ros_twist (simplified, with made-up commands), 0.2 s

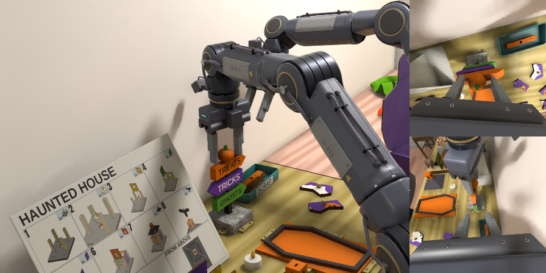R 607 -179 227, -2 67 -74, 100 2 0, 34. L 593 -42 181, 0 1 -100, -32 -95 -1, 57. Base. Camera -208 1091 803, 56 -74 -38, -81 -59 -5

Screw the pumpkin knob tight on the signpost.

right_twist: {linear: {x: 0.000, y: 0.000, z: 0.000}, angular: {x: 0.00, y: 0.00, z: 0.00}}
right_gripper: {position: 0.034}
left_twist: {linear: {x: 0.001, y: -0.002, z: 0.000}, angular: {x: 0.00, y: 0.00, z: 0.00}}
left_gripper: {position: 0.060}
cmd_vel: {linear: {x: 0.000, y: 0.000}, angular: {z: 0.00}}
